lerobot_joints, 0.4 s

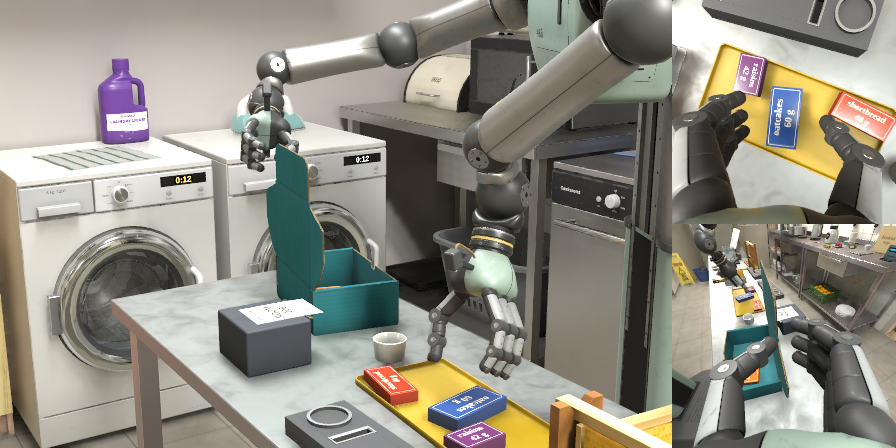R joints 62 41 -66 60 -64 50 105, 620 -140 268, -1 96 -30, 100 3 8, 16, tips 0 -17 145, 23 16 146, 0 16 146, -23 16 146. L joints 85 73 -129 124 -56 -52 -96, 371 444 89, 29 36 -89, 64 -76 -11, 85, tips 0 52 145, 23 -51 146, 0 -50 147, -23 -50 147. Torso joints 853. Base. Camera 645 1621 584, -8 -97 -25, -100 9 -1
{"right_j1.pos": 62.0, "right_j2.pos": 41.0, "right_j3.pos": -65.8, "right_j4.pos": 60.0, "right_j5.pos": -63.6, "right_j6.pos": 50.4, "right_j7.pos": 104.7, "right_grip.pos": 13, "right_thumb_x.pos": 0.0, "right_thumb_y.pos": -17.4, "right_thumb_z.pos": 144.6, "right_index_x.pos": 23.0, "right_index_y.pos": 16.2, "right_index_z.pos": 146.2, "right_middle_x.pos": 0.0, "right_middle_y.pos": 16.2, "right_middle_z.pos": 146.2, "right_ring_x.pos": -23.0, "right_ring_y.pos": 16.2, "right_ring_z.pos": 146.2, "left_j1.pos": 85.1, "left_j2.pos": 72.7, "left_j3.pos": -129.2, "left_j4.pos": 123.9, "left_j5.pos": -55.7, "left_j6.pos": -51.8, "left_j7.pos": -95.9, "left_grip.pos": 67, "left_thumb_x.pos": 0.0, "left_thumb_y.pos": 51.9, "left_thumb_z.pos": 144.9, "left_index_x.pos": 23.0, "left_index_y.pos": -50.5, "left_index_z.pos": 146.5, "left_middle_x.pos": 0.0, "left_middle_y.pos": -50.4, "left_middle_z.pos": 146.8, "left_ring_x.pos": -23.0, "left_ring_y.pos": -49.9, "left_ring_z.pos": 147.0, "t1.pos": 852.8, "forward.pos": 0.0, "left.pos": 0.0, "turn_left.pos": 0.0}

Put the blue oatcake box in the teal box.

{"right_j1.pos": 62.0, "right_j2.pos": 40.9, "right_j3.pos": -65.9, "right_j4.pos": 60.0, "right_j5.pos": -63.6, "right_j6.pos": 50.4, "right_j7.pos": 104.7, "right_grip.pos": 13, "right_thumb_x.pos": 0.0, "right_thumb_y.pos": -17.9, "right_thumb_z.pos": 144.8, "right_index_x.pos": 23.0, "right_index_y.pos": 16.3, "right_index_z.pos": 146.2, "right_middle_x.pos": 0.0, "right_middle_y.pos": 16.3, "right_middle_z.pos": 146.2, "right_ring_x.pos": -23.0, "right_ring_y.pos": 16.3, "right_ring_z.pos": 146.2, "left_j1.pos": 78.2, "left_j2.pos": 74.2, "left_j3.pos": -125.4, "left_j4.pos": 121.5, "left_j5.pos": -48.2, "left_j6.pos": -53.7, "left_j7.pos": -106.6, "left_grip.pos": 67, "left_thumb_x.pos": 0.0, "left_thumb_y.pos": 52.9, "left_thumb_z.pos": 144.8, "left_index_x.pos": 23.0, "left_index_y.pos": -51.0, "left_index_z.pos": 146.5, "left_middle_x.pos": 0.0, "left_middle_y.pos": -50.3, "left_middle_z.pos": 146.9, "left_ring_x.pos": -23.0, "left_ring_y.pos": -49.6, "left_ring_z.pos": 146.9, "t1.pos": 853.6, "forward.pos": 0.1, "left.pos": -0.1, "turn_left.pos": 0.0}
